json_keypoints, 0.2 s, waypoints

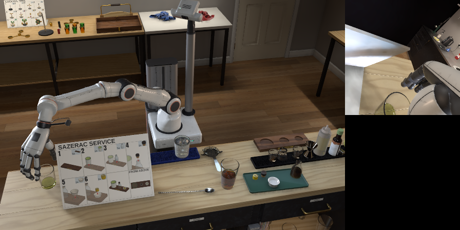R 493 -684 118, -1 1 -100, 83 -56 -1, 122, tips 22 -4 177, 29 136 180, 6 143 178, -18 143 173, -40 143 148. Base. Camera 1838 -347 1305, -80 17 -58, 20 98 0
{"arm": {"points": [494.2, -685.7, 238.1, 434.0, -645.0, 119.1, 552.2, -723.9, 117.2], "thumb": [21.5, -3.8, 177.1], "index": [29.5, 136.3, 180.4], "middle": [5.6, 142.9, 178.1], "ring": [-17.9, 142.9, 172.7], "little": [-39.8, 143.1, 148.0]}, "base": [0.0, 0.0, 0.000]}

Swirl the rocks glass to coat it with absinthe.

{"arm": {"points": [497.6, -685.0, 204.9, 439.0, -645.5, 85.6, 554.5, -722.9, 84.2], "thumb": [21.5, -0.8, 177.1], "index": [29.5, 146.3, 177.4], "middle": [5.6, 138.9, 178.1], "ring": [-17.9, 137.9, 172.7], "little": [-39.8, 142.1, 149.0]}, "base": [0.2, -0.1, 0.000]}
